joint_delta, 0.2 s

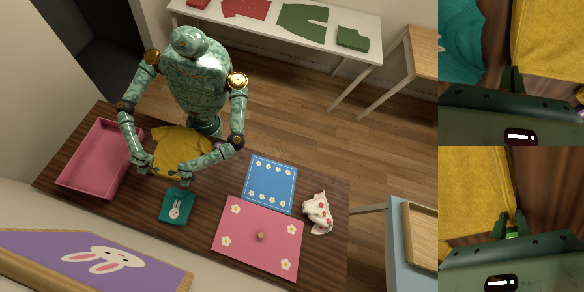R joints 82 15 -84 61 106 -101 -15, 595 -110 19, 0 0 -100, 100 4 0, 21. L joints 84 22 -87 70 108 -99 -8, 580 135 26, 0 0 -100, -100 -5 0, 4. Torso joints 280. Base. Camera 811 346 1124, -42 -10 -90, -32 95 5

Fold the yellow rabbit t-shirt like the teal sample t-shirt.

R500487504470497503482514 L500500500501500500501499 B500500500
